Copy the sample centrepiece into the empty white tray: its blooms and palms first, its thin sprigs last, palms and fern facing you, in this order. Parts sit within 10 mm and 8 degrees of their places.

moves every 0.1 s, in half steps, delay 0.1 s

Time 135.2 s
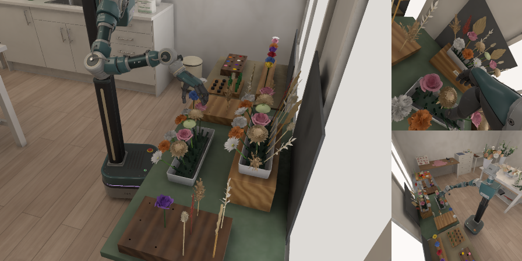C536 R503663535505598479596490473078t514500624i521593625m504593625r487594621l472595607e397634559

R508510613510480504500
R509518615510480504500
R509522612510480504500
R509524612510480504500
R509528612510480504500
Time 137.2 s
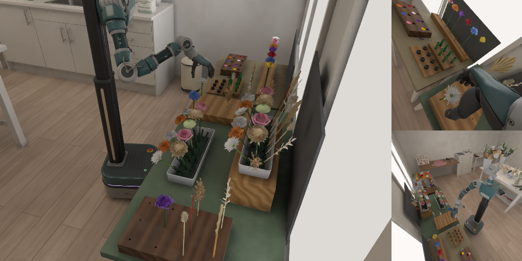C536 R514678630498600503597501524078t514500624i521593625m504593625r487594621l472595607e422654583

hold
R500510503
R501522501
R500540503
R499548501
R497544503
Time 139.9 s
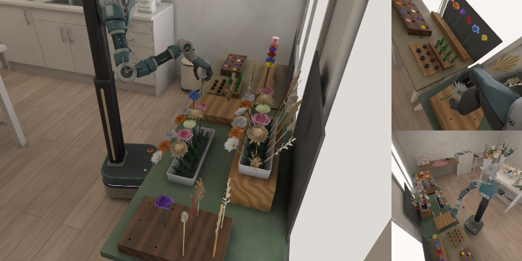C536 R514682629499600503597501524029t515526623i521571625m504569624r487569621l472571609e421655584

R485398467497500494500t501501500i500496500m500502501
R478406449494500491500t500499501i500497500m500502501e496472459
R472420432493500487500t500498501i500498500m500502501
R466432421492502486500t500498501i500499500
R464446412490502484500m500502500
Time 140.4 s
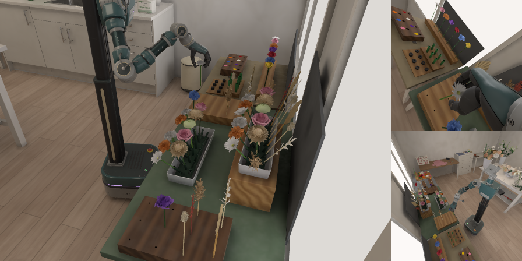C536 R511658619504600500597496523034t515522624i521571625m504572625r487568621l472570609e422648575

R462458408490500484500t501502500i500497500m500499500r500497500l501497500
R462470405492500483500i500498500
R462480402492500483500e398474474
R461492401492500483500t500502500e395486494
R458502401492500483500e395496511
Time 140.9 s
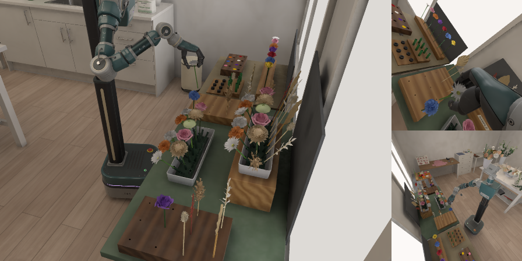C536 R501648591520598493596482523035t515521625i521570625m504571625r487565621l473567609e401639563

R455510401493502484500t500501500
R450514404490502484500i500499500
R444516406490502484500
R437514411492502483500
R431510413492502483500
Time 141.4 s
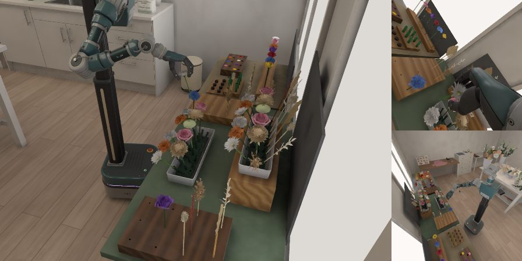C536 R489651565534593486593470524035t515520625i521571626m504571625r487565621l473567609e376639569

R427508415490502484500
R427510418490500484500
R431516416490500484500
R445532416493502487500
R465552419494502489500
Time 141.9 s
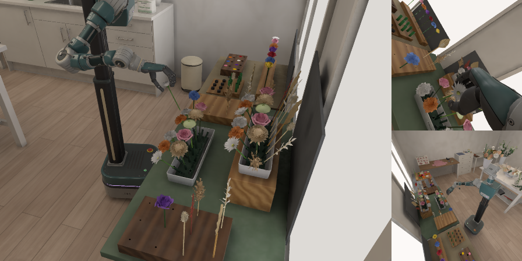C536 R471654543546586479588459525036t515520625i521571626m504571625r487565621l473567609e358638580

R492568429496500493500
R514582441497500497500
R530580456
R534570469
R528550483
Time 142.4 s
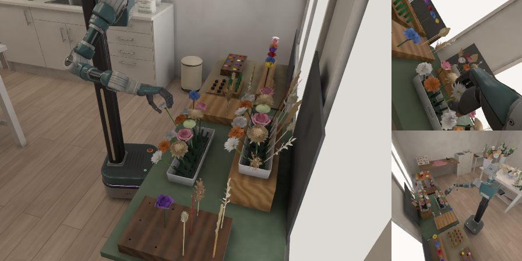C536 R471673528550584478586456526036t515520625i521571626m504571625r487565621l473567609e364644583

R520532492
R510516499
R503506500
hold
hold
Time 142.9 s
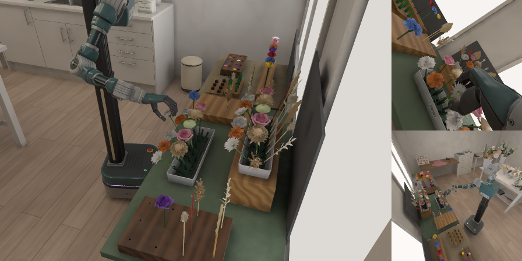C536 R475679526550584477586456526036t515520625i521571626m504571625r487565621l473567609e370647582

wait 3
R501500501
hold
hold
R500498503
hold
hold
R500512503499500496500
R501524501500498492500
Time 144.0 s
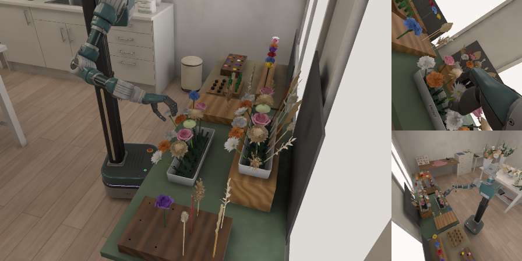C536 R475679526550584477586456526036t515520625i521571626m504571625r487565621l473567609e371647581

R501524501
R504512499
R507506499
R509506497
R513508496
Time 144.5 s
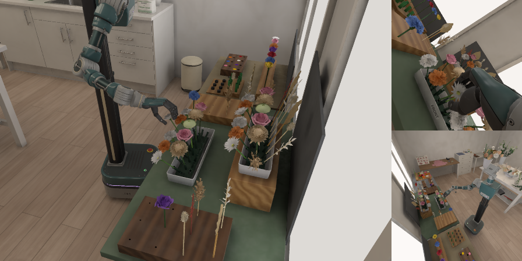C536 R476684525553582478584453527036t515520625i521571626m504571625r487565621l473567609e373650584

R516512493
R517518492
R517524492
R514528494
R513528496
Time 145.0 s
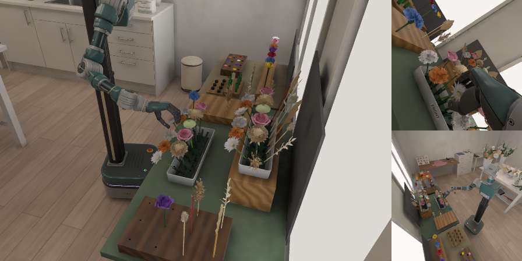C536 R480688523553582478584453527036t515520625i521571626m504571625r487565621l473567609e378651582

R508520500
R506512500
hold
hold
hold
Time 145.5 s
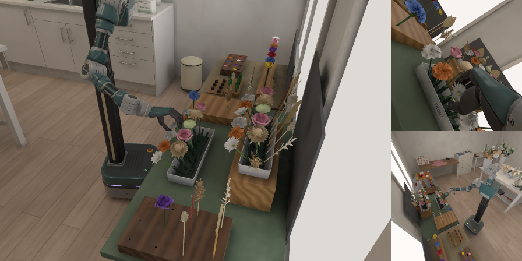C536 R482693523553582478584453527036t515520625i521571626m504571625r487565621l473567609e382653583

Rt500501500i500499500
Rt501500500i500499500
Rt500499500i500501500m500501500r500501500l500501500
Rt500498500i500502500m500502500r500502500l500502500
Rt500498500i500503500m500503500r500503500l500503500
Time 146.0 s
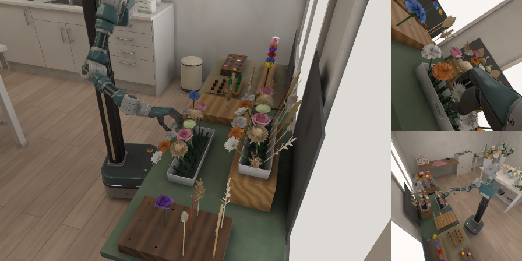C536 R482693523553582478584453527037t515519625i521571626m504571625r487565621l473567609e382653582

Rt500497500i500503500m500504500r500504500l500504500
Rt500493500i500508500m500508500r500511500l500513500
Rt500488500i500513500m500513500r500515501l500519500
Rt500489500i500513500m500512500r500514501
Rr500512500
Rl500503499
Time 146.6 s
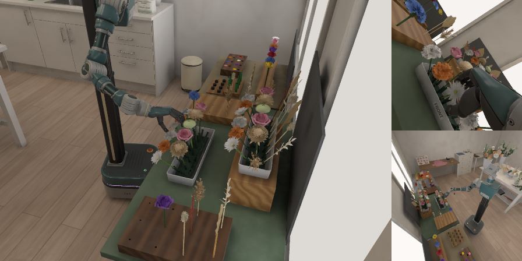C536 R482693523553582478584453527063t515507625i521586626m504586625r487582622l472588609e382653582

hold
R496494504
R490484507
R480466514
R469446520
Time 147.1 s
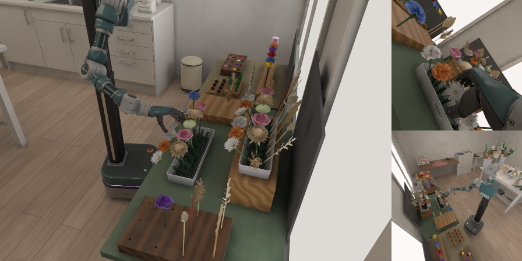C536 R481692523553582478584453527069t515504625i521589626m504588625r487589622l473590609e381653583

R476428532501502501500
R498416547504504504500
R529414558506508509500
R555418564510512513500
R572428567514514517500
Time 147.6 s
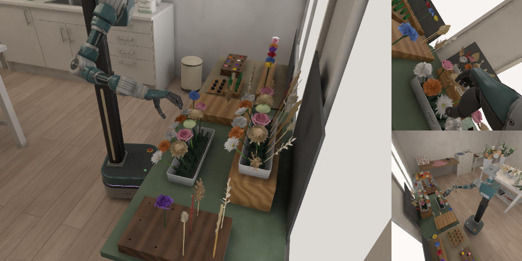C536 R479674531549584478586455523069t515504625i521589626m504588625r487589622l473590609e370647581

R580434567515516518500
R584440566515516518500
R586444564515518518500e598502462
R589448564515518518500
R589454564515520518500
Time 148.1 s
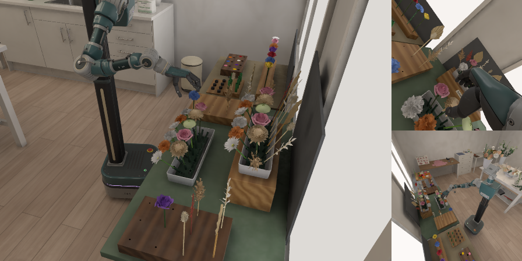C536 R499658546533593483594468506069t515504625i521589626m504588625r487589622l473590609e384642569

R590460563515520518500
R590466563515518518500e633484489
R593470563515518516500e639488506
R596476566515518516500e640490525
R596480566514518517500e638486538
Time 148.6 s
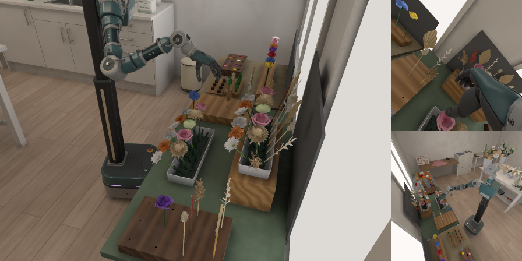C536 R522649562515599491598484487069t515504625i521589626m504588625r487589622l473590609e417639564

R597480567514516517500e637482550
R597482567514514514500
R596480568511512511500
R594480567507508507500
R593482568503506503500
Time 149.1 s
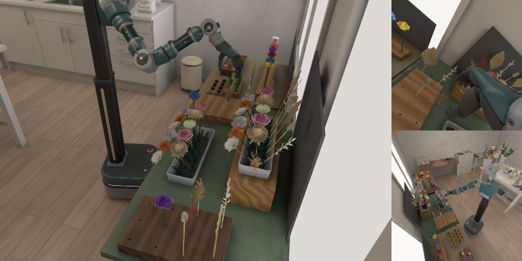C536 R547644579499600502596501473069t515504625i521589626m504588625r487589622l473590609e450634576

R592484567
R592484567
R586486561500500497500
R573490554
R551496540
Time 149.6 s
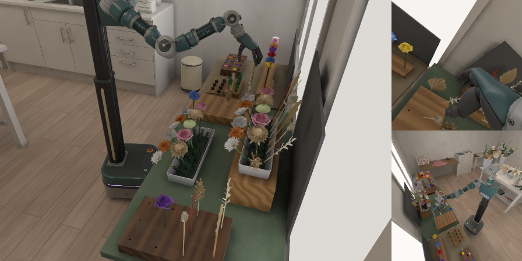C536 R571640596497600503596504471069t515504625i521589626m504588625r487589622l473590609e471622593

R531502526
R514504514
hold
hold
hold
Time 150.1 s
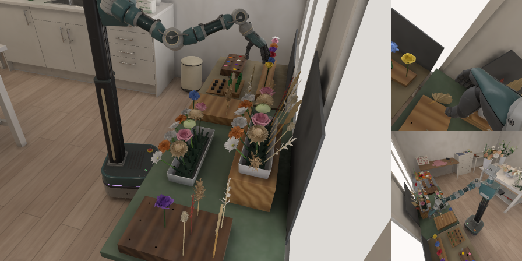C536 R579640602498600503596503471069t515504625i521589626m504588625r487589622l473590609e477617600

hold
hold
R496500501
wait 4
Rt500496500i500505500m501503500r500494499l500499500
Rt500490500i501509500m501509500r501472490l502482502
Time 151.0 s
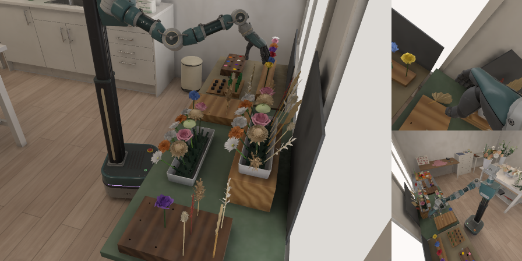C536 R579641602498600503596503471069t515504625i521589626m504588625r487589622l473590609e477617600

Rt500486499i502514499m502514500r502454467l506457489
Rt500488498i502509499m502514500r502461452l506453463
Ri501507498r502483460l502472449
Rr501497478l500495465
Rl500503485
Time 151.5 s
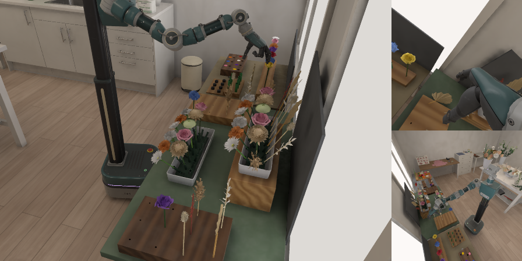C536 R579641602498600503596502471096t515489623i523605624m506605626r490540572l479536568e477617600

Rr500499497
Rr500500498l500501497
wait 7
Rt500509502i500491502m500497500
Rt500514502i500486502m500491500
Rt500515501i500485501m500488500
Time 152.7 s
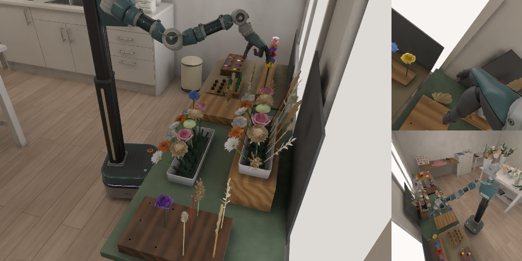C536 R579641602498600503596503471096t515490623i523604624m506605625r490540566l478539559e477617600

Rt500511500i500489500m500489500
Rt500509500i500490500m500488500
Rt500511500i500489500m500488500
Rt500512500i500489500m500488500
Rt500510500i500489500m500488500
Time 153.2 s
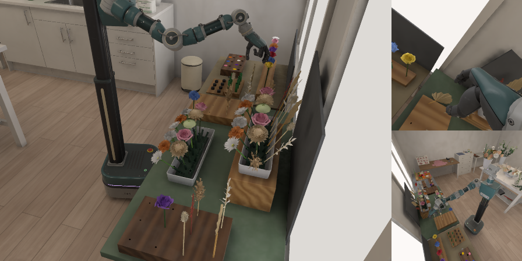C536 R579641602498600503596503471060t515510625i523583626m506586626r490540566l478539559e477617600

Rt500509500i500495500m500488500
Rt500502500i500495500m500494500
Rt500503500m500496500
Rt500502499i500497499m500498499
Rt500501500i500499500m500499500
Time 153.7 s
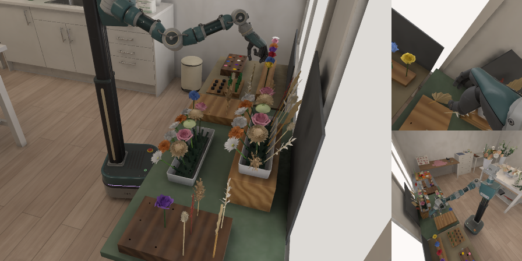C536 R579641602498600503596503471036t515521625i523572626m506572626r490540566l478539559e477617600

Rt500502500i500499500m500499500
Rt500506499i500497500m500497500r500500499l501500499
R496498501t500501500i501500500m500499500r500501500l501500500
R496500501r500500501
R496504501r500500501l500500501
R494510503m500501500
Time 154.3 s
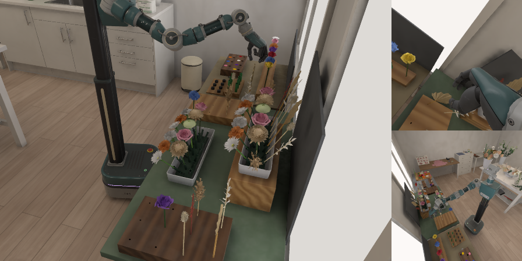C536 R579641602498600503596502471029t515525624i524569625m506569625r490540566l479539559e477617600

R494514503
R496518501
R496526501
R496534501
R496540504
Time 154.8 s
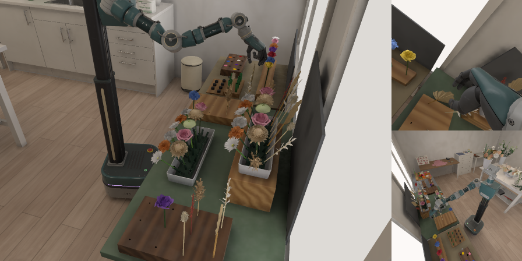C536 R579645602498600503596502471032t515523625i524570625m506570625r490540567l479539560e476620600

R496540504
R496540504500498500500
R497528503
R497516503
hold
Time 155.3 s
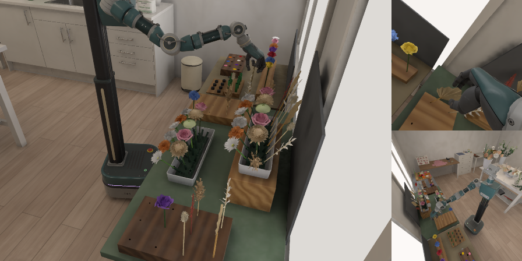C536 R578654602498600503596503472032t515523625i524570625m506570625r490540567l479539560e474623600

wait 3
Rt500502500i499498500m500499500
Rt500506500i499495500m500495500
Ri500495500
Rt500505500i500495500m500495500
Rt500505500i500495500m500495500
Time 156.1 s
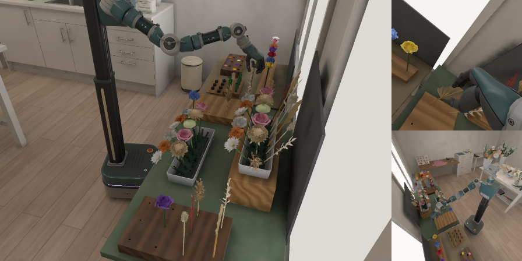C536 R578656602498600503596503472023t515528625i523566626m506566625r490540567l479539560e474624600

Rt500504500i500495500m500495500
Rt500505500i500494500m500495500
Rt500505500i500494500m500495500
Rt500505500i500494500m500495500
Rt500505500i500494500m500495500
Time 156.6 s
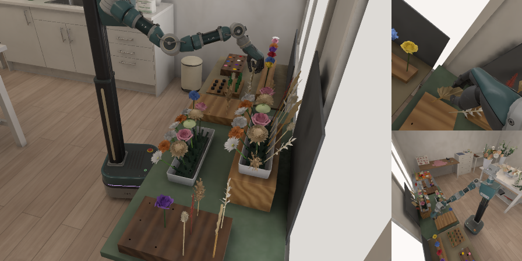C536 R578656602498600503596503472009t515535625i524558626m506559625r490540567l479539560e474624600

Rt500505500i500494500m500495500
Rt500502500m500495500
Rt500505498i499497498m500498498r500500499
Rt501510496i499496497m500498497r500500497l500500498
Rt501514494i499496497m500497497l501500497
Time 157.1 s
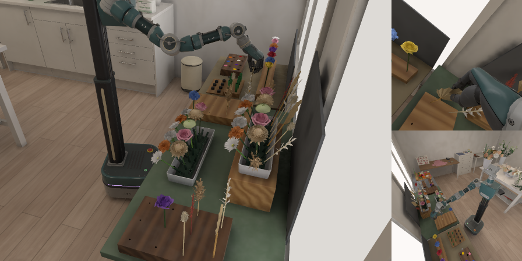C536 R578656602498600503596503472001t515537625i524552626m506554626r490540566l479539560e474624600

Rt501512496m499495498r500500497
Ri498494498r500500497l501501497
Rr500500497
Rr500500497l500500498
Rr500500497l500500498
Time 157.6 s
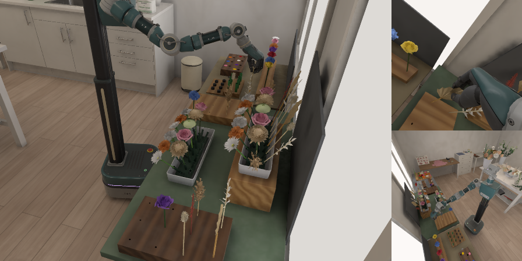C536 R578656602498600503596503472000t515539624i524553625m506554625r490540562l479540555e474624600

Rl501499501
hold
hold
Rl501499501
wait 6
R493498510499500499500
R490496513494500497500
R491486511
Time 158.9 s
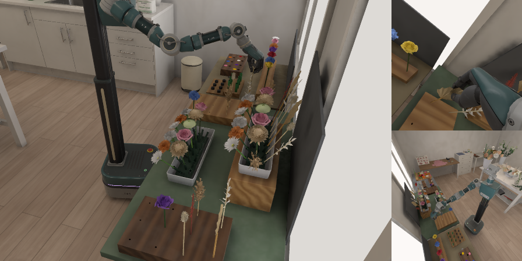C536 R578656602498600503596503472000t515539624i524553625m506554625r490540559l480538556e473624600

R494472506
R497448503
R497424500
R492402491
R485394482
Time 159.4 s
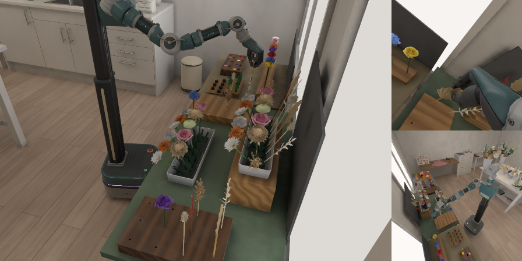C536 R578649603500600501596501472000t515539624i524553625m506554625r490540559l480538556e474622600

R480392469
R475396460
R471402450
R468408445499500501500
R464418435494500506500
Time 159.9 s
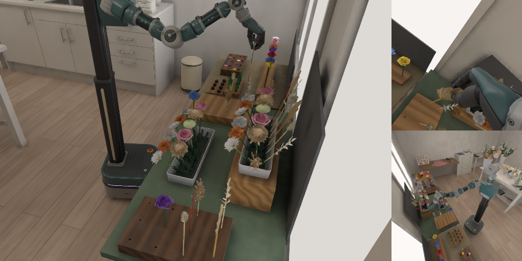C536 R573621594500600501596501472000t515539624i524553625m506554625r491540559l480538556e477612594

R459436428491498511500
R457466419490498513500
R455498415489498514500
R455526412487500515500e471496453
R455544415487498515500e468508456
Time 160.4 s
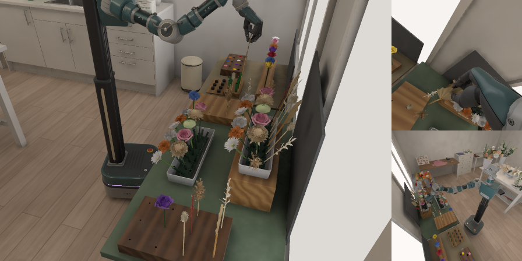C536 R563608575491599494596507473000t515539624i524553625m506554625r491540559l480538556e475603585

R455558421486498514500e466520460
R457566428486498514500
R457572436486498514500
R455580446487498515500
R456588456489500514500
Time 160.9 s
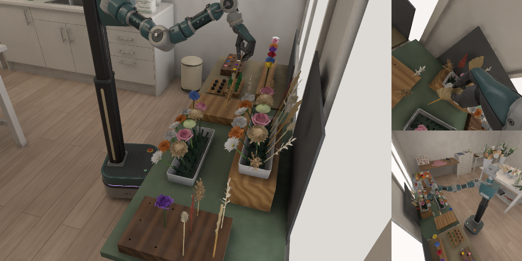C536 R554621555480597484595515473000t515539624i524553625m506554625r491540559l480538556e466608575

R459588464489500511500
R466578474491498508500
R472562483494498506500
R479542490
R486526494
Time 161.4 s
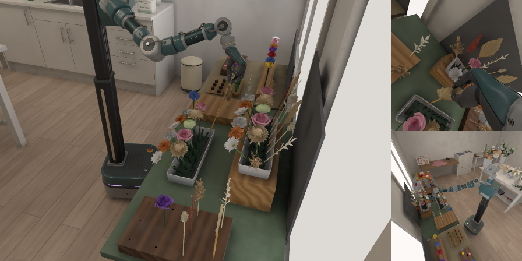C536 R543644544470592475593523473000t515539624i524553625m506554625r491540559l480538556e456618570

hold
R496502504
hold
R497498503
hold
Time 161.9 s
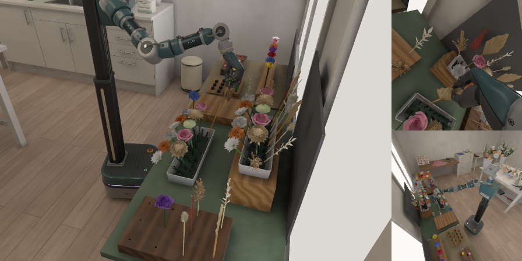C536 R541647543470592475593523472000t515539624i524553625m506554625r491540559l480538556e454620569

R496498499501500501500
R493502496501500504500
R492502494501498504500
hold
hold
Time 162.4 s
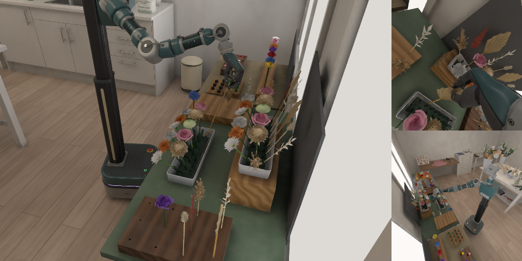C536 R541648542468591476593525473000t515539624i524553625m506554625r491540559l480538556e455619569

R497498503
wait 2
R496498504
R496500507
R496502504
R496502501
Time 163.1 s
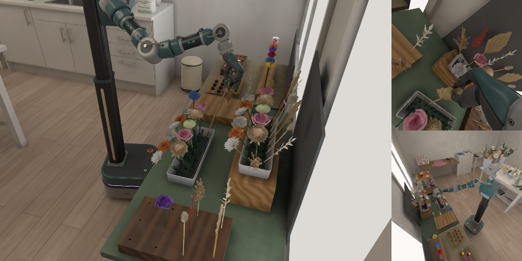C536 R540648542468591476593526473000t515539624i524553625m506554625r491540559l480538556e454619569

R496504499
R494508497
R492514497
R490518496
R487524496
